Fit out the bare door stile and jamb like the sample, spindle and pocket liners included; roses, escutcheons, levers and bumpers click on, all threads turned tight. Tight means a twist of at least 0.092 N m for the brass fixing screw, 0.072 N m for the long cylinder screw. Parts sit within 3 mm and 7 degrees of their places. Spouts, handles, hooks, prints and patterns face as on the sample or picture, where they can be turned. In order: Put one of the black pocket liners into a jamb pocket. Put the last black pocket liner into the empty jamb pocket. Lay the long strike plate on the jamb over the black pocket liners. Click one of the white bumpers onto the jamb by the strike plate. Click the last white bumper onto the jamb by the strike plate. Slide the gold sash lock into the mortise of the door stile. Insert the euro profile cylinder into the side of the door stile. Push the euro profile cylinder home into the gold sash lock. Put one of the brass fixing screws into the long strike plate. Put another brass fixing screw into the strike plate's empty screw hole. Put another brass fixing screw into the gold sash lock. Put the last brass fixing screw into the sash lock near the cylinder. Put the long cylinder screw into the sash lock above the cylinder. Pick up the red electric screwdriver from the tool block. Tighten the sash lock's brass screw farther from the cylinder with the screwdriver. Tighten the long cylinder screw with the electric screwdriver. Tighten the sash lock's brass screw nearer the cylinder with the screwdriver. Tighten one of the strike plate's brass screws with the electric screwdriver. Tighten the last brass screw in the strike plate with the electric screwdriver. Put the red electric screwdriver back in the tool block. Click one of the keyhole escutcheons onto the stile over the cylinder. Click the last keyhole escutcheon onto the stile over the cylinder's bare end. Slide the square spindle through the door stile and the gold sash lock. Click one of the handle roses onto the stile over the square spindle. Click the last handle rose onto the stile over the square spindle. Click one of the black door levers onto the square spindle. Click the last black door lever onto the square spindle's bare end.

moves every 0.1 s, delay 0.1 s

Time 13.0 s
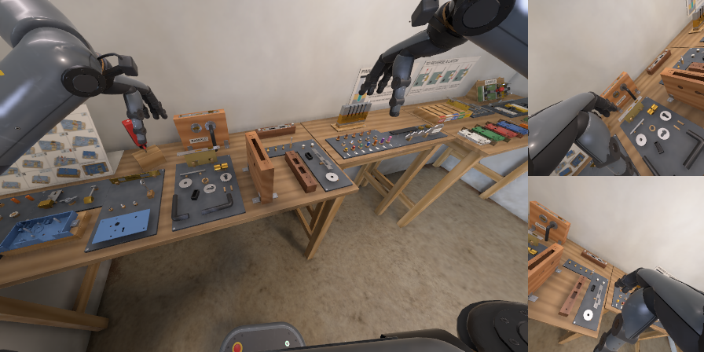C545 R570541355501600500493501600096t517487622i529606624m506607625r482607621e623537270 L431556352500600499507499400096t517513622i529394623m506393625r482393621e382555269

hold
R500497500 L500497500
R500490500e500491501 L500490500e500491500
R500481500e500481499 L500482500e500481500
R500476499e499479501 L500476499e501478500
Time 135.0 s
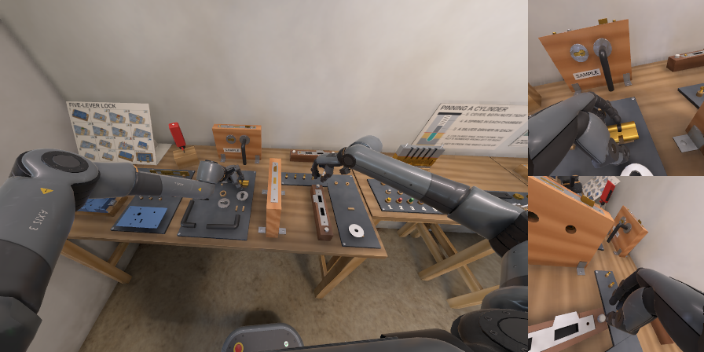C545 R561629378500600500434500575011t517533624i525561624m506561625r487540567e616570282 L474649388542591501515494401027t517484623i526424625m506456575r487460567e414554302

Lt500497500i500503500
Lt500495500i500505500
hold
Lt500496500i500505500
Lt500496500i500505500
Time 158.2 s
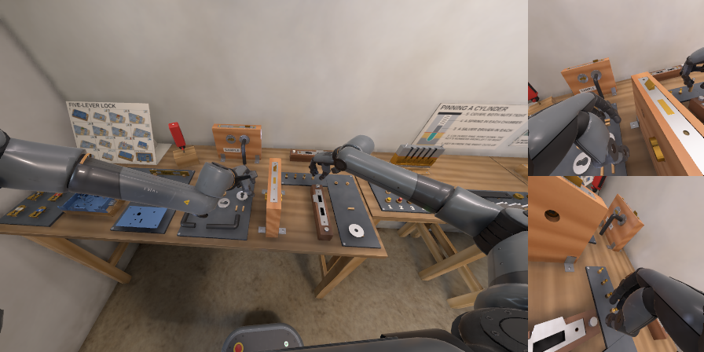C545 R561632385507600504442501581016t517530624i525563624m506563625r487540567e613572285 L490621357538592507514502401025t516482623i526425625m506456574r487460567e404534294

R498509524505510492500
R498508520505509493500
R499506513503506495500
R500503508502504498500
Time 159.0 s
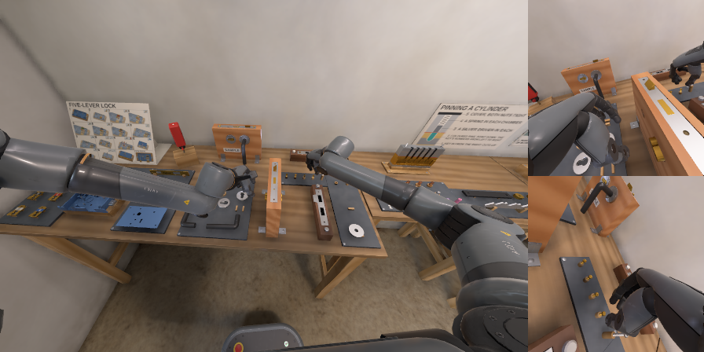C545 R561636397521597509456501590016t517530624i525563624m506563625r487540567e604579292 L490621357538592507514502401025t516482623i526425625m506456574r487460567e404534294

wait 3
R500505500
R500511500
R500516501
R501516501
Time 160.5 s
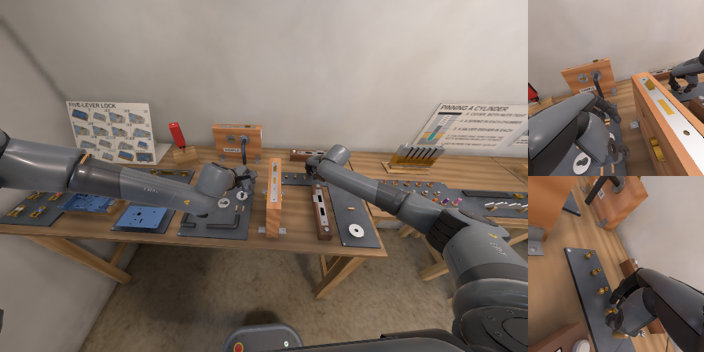C545 R561645397521597509456501590015t517531624i525563624m506562625r487540567e601583292 L490621357538592507514502401025t516482623i526425625m506456574r487460567e404534294

Rt500505500i500496500m500495500
R500500499t500505500i500496500m500495500
Rt500505500i500496500m500495500
Rt500500499i500496501m500499500
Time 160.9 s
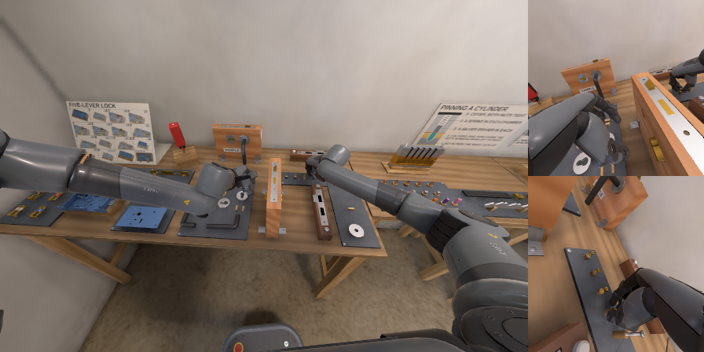C545 R561645397521597509456501590004t517537624i525559624m506556625r487540567e601583292 L490621357538592507514502401025t516482623i526425625m506456574r487460567e404534294

Ri500496500
Rt500501499i500498500m500498499
Rt500506499i500500499m500496499r500500499
Rr500500498
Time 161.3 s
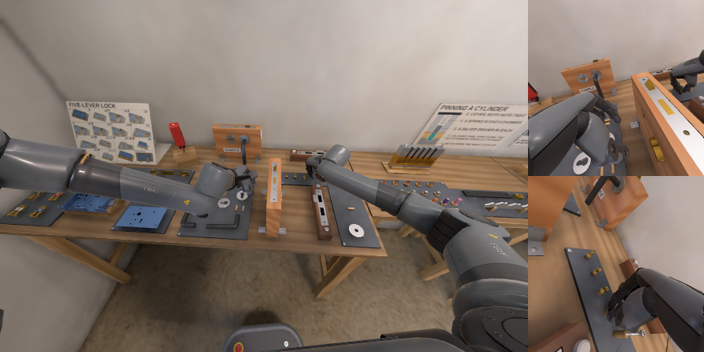C545 R561645397521597509456501590002t517537623i524555625m506555625r487540567e601583292 L490621357538592507514502401025t516482623i526425625m506456574r487460567e404534294

Rm500498499r500500497
Ri500499500r500500497
Ri500498499
Rt500503499m500497499
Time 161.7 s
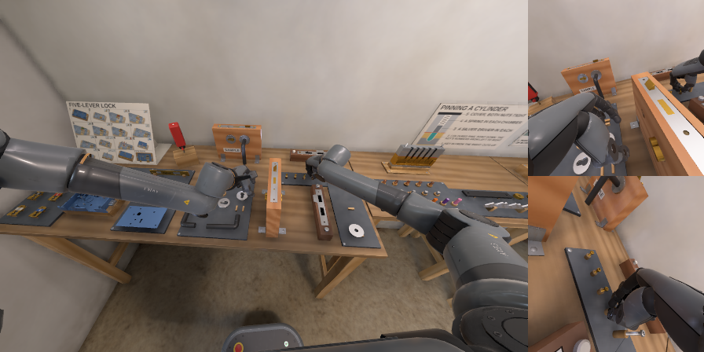C545 R561645397521597509456501590000t517539624i524557625m506554625r487540564e601583292 L490621357538592507514502401025t516482623i526425625m506456574r487460567e404534294

hold
hold
R500495500
R500490500
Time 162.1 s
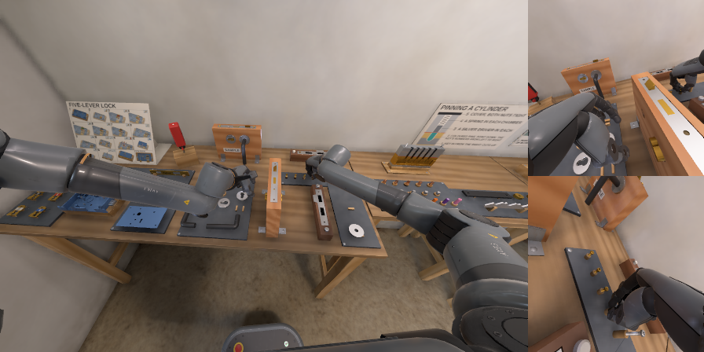C545 R561645397521597509456501590000t517539624i524556624m506554625r487540563e602583292 L490621357538592507514502401025t516482623i526425625m506456574r487460567e404534294

R500486500
R500485500
R500481497500498500500
R501478492500496500500
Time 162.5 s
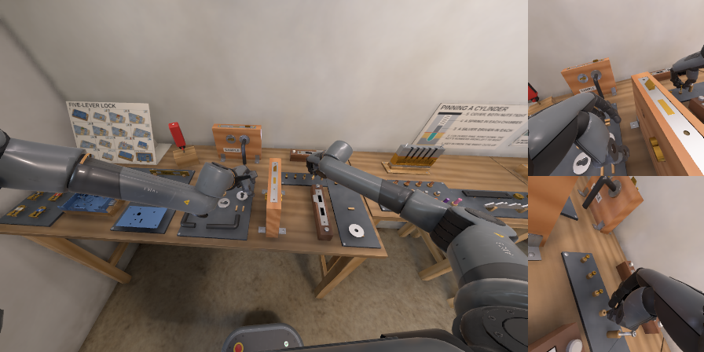C545 R561640397521597510456500590000t517539624i524556624m506554625r487540563e603581292 L490621357538592507514502401025t516482623i526425625m506456574r487460567e404534294

R501482482500491500500e519483489
R500489473500485500500
R501492468500483500500
R501492467499482500500
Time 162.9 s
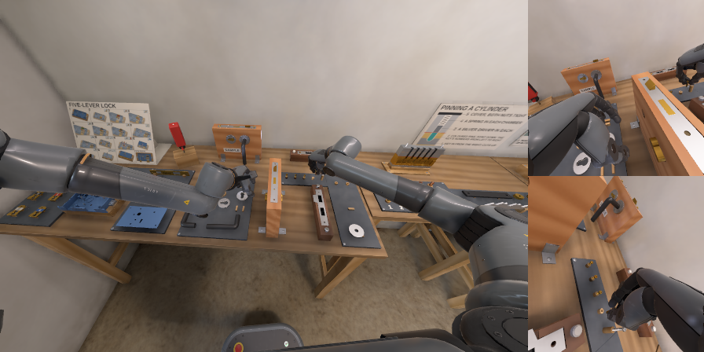C545 R561633390520597513445500583000t517539624i524556624m506554625r487540563e610575288 L490621357538592507514501401025t516482623i526425625m506456574r487460567e404534294

R500492467499482500500
R500493469499482501500
R500499472499484501500
R500505477500487500500
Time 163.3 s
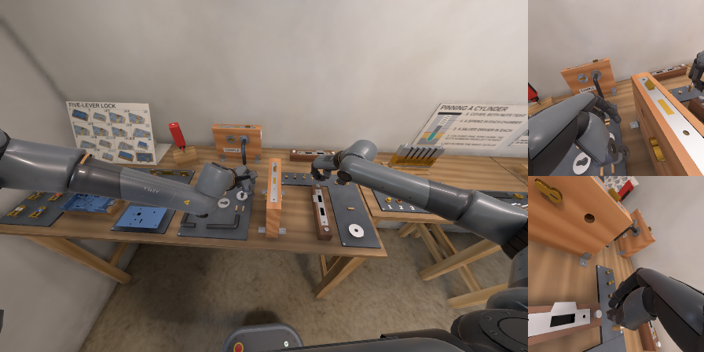C545 R561629376516597517425501566000t517539624i524556624m506554625r487540563e618567279 L490621357538592507514501401025t516482623i526425625m506456574r487460567e404534294

R500510486500493500500
R500511495499497500500
R500509499
R500505500
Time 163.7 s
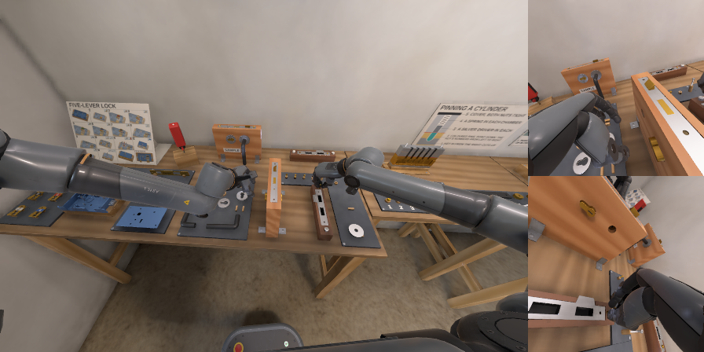C545 R561633370513597518417501556000t517539624i524556624m506554625r487540563e621565276 L490621357538592507514502401025t516482623i526425625m506456574r487460567e404534294

R500502500
hold
hold
hold
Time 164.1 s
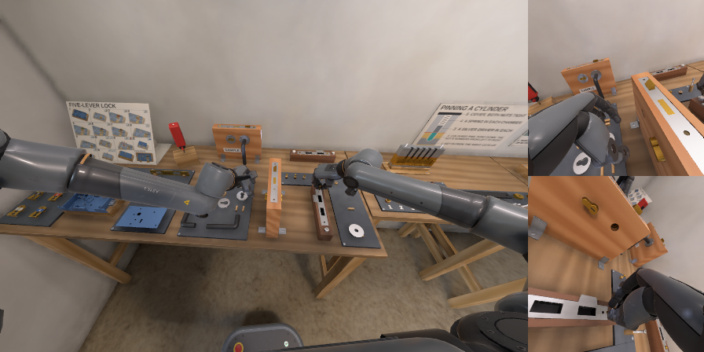C545 R561634370513597518417501556000t517539624i524556624m506554625r487540563e620566276 L490621357538592507514502401025t516482623i526425625m506456574r487460567e404534294

R500500500
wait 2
R501500500499500502500
R501500501497500504500
R502499501494500505500
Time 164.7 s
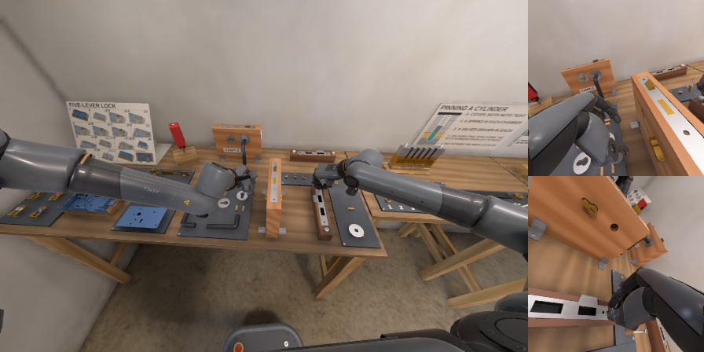C545 R561634370511598517417500556000t517539624i524556624m506554625r487540563e620566276 L490621357538592507514502401025t516482623i526425625m506456574r487460567e404534294

R502500501493500506500
R501500501494500506500
R500499501496500504500
hold
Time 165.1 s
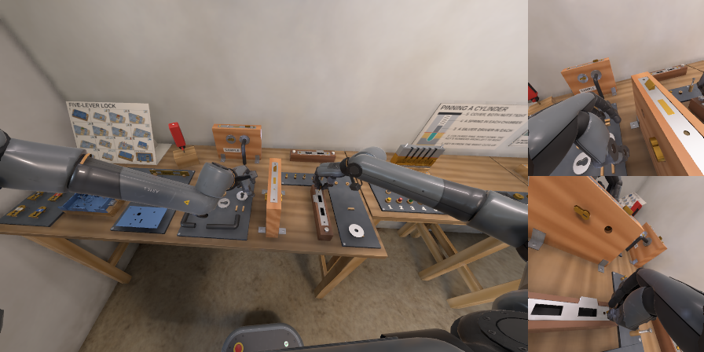C545 R561634370503600508417498556000t517539624i524556624m506554625r487540563e620566277 L490621357538592507514502401025t516482623i526425625m506456574r487460567e404534294

R500500500499500501500
hold
hold
hold
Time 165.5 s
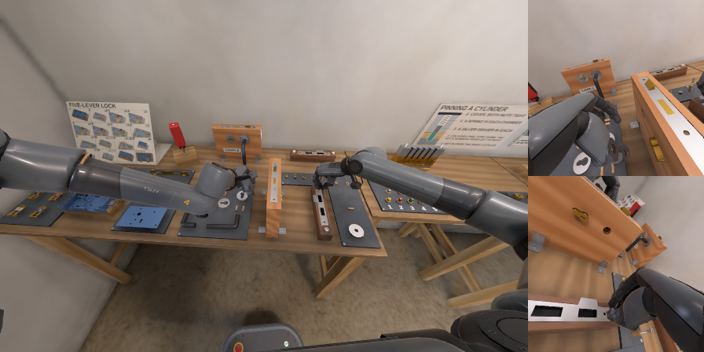C545 R561634370502600507417498556000t517539624i524556624m506554625r487540563e619566278 L490621357538592507514502401025t516482623i526425625m506456574r487460567e404534294

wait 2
R501503500
R501505499
R500505499
R500503500
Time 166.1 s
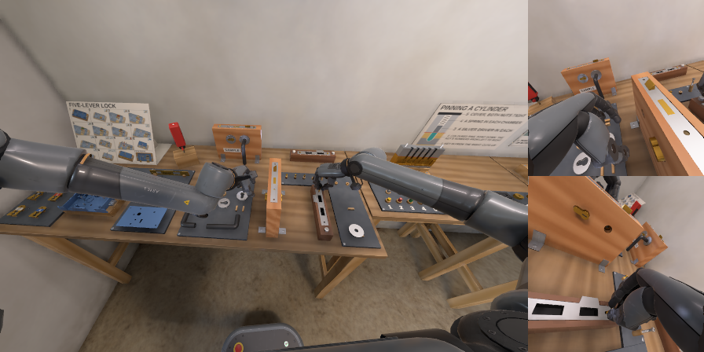C545 R562635370502600507417498556000t517539624i524556624m506554625r487540563e619566278 L490621357538592507514502401025t516482623i526425625m506456574r487460567e404534294

R500503500
hold
hold
hold
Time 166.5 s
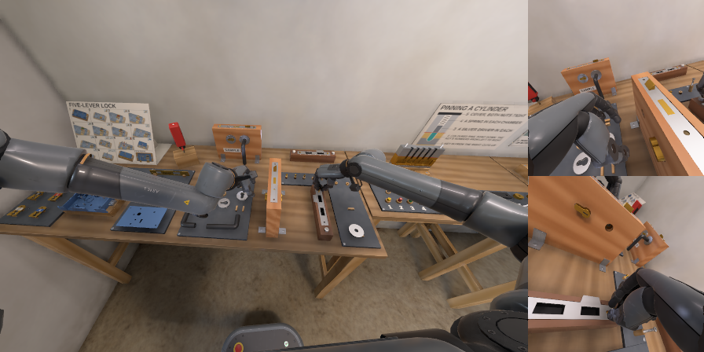C545 R562636370502600507417498556000t517539624i524556624m506554625r487540563e619567278 L490621357538592507514502401025t516482623i526425625m506456574r487460567e404534294

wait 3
R500499500
R499498501
R499499501
R499501500
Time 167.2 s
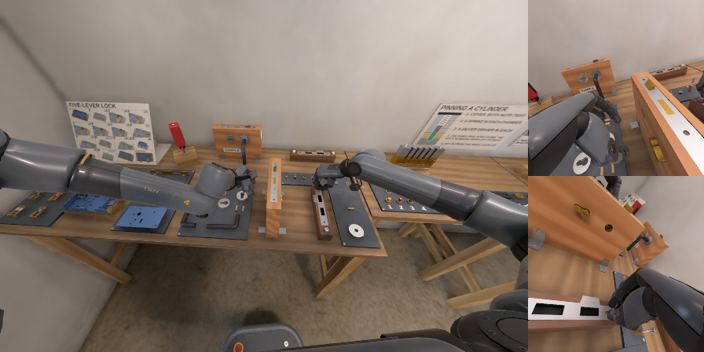C545 R561636370502600507417498556000t517539624i524556624m506554625r487540563e619567278 L490621357538592507514502401025t516482623i526425625m506456574r487460567e404534294

R500502500
R500502500
hold
hold
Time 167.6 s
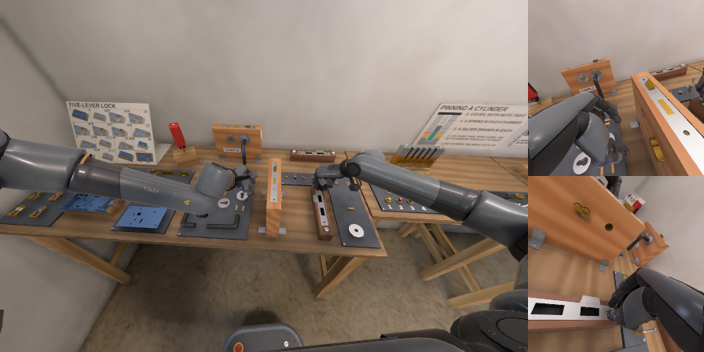C545 R561637370502600507417498556000t517539624i524556624m506554625r487540563e619567278 L490621357538592507514502401025t516482623i526425625m506456574r487460567e404534294

hold
hold
hold
R499501500
R499502500
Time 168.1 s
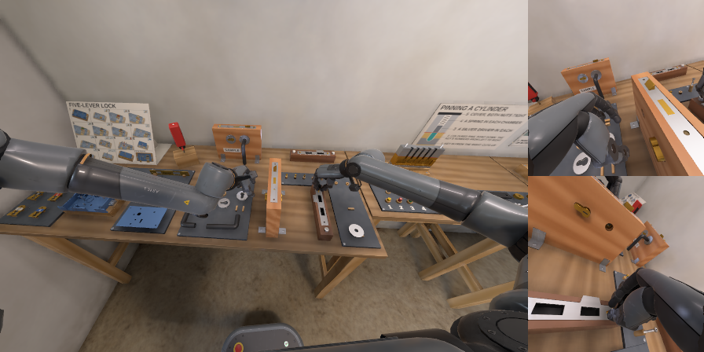C545 R561637370502600507417498556000t517539624i524556624m506554625r487540563e619567278 L490621357538592507514502401025t516482623i526425625m506456574r487460567e404534294

hold
hold
hold
R501501500
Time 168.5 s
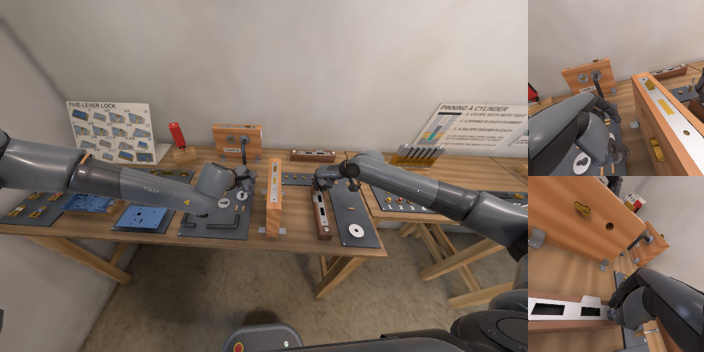C545 R561637370502600507417498556000t517539624i524556624m506554625r487540563e619568278 L490621357538592507514502401025t516482623i526425625m506456574r487460567e404534294

R501502500
R500503500
R500503500t500503499i500500501
R500502500t500501500i500500501m500499500
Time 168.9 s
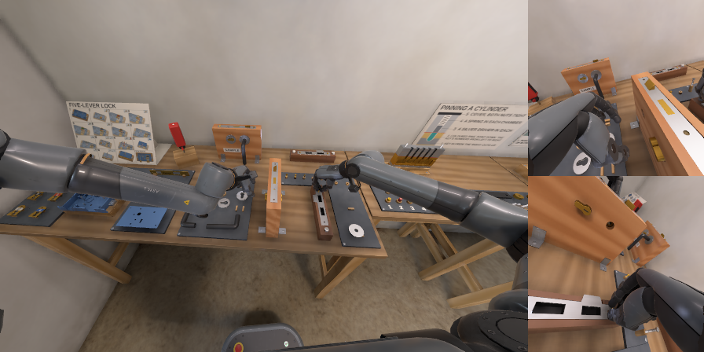C545 R561638370502600507417498556000t517539624i524556624m506554625r487540563e619568278 L490621357538592507514502401025t516482623i526425625m506456574r487460567e404534294

Rt500500499i500500499m500501501
Rt500499500i500501499m500503500
Rt500498500i500502499m500503500
Rt500498500i500503500m500504500
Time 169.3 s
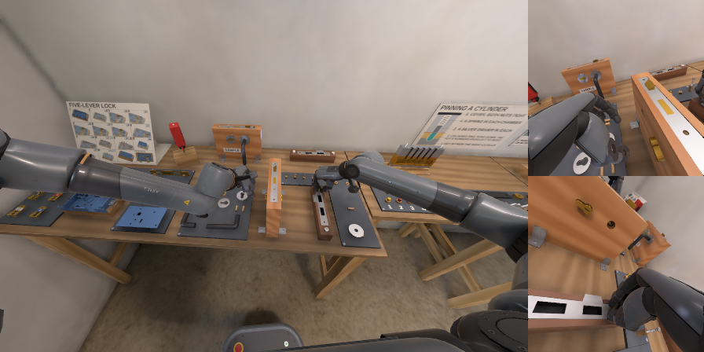C545 R561639370502600507417498556002t517537624i524557624m506554625r487540563e618568279 L490621357538592507514502401025t516482623i526425625m506456574r487460567e404534294

Rt500494500i501506500m500507500r500500501
Rt500495500m500507500r500500502
Ri500503501m500507500r500500503
Rt500499500i500499501m500503500
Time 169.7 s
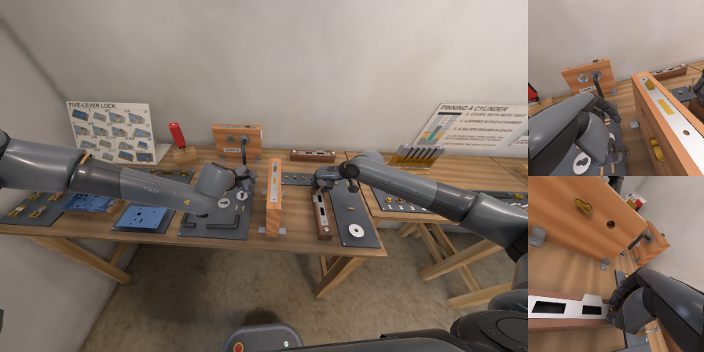C545 R561639371502600507417498556012t517533624i525563624m506560625r487540564e618568278 L490621357538592507514502401025t516482623i526425625m506456574r487460567e404534294

R500499499m500500499r500500502
R501493499m500499500
R501486500
R500484500
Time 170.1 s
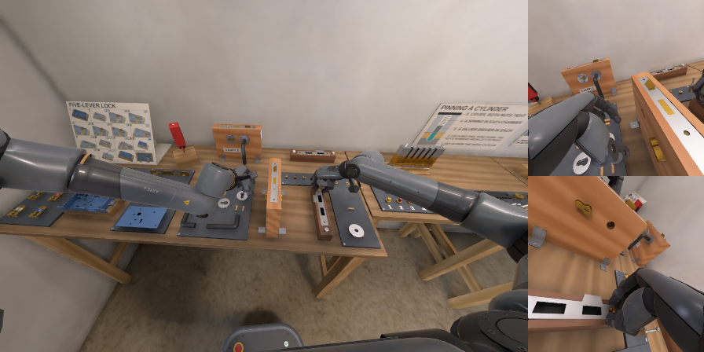C545 R561638370502600507417498556014t517532624i525562625m506563624r487540566e619568278 L490621357538592507514501401025t516482623i526425625m506456574r487460567e404534294

R499487500
R500492500
R500496500
R500498499
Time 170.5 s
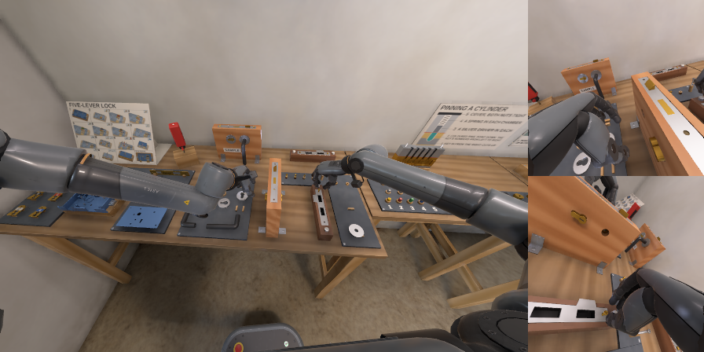C545 R562632370502600507417498556014t517532624i525562625m506562625r487540566e620565278 L490621357538592507514502401025t516482623i526425625m506456574r487460567e404534294

hold
hold
hold
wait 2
R498501505500502500500t500499500i500501500m500501500
